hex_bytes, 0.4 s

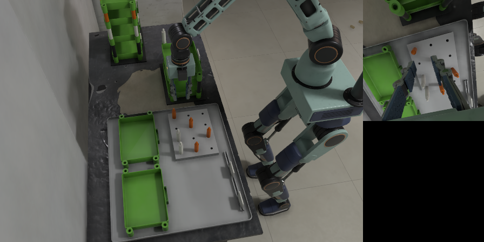R -12 951 853, 0 100 1, 99 0 16, 38. Base. Camera 1128, -1 80 60, 100 1 0

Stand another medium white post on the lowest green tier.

3BB6CE964800800800BA1800800800
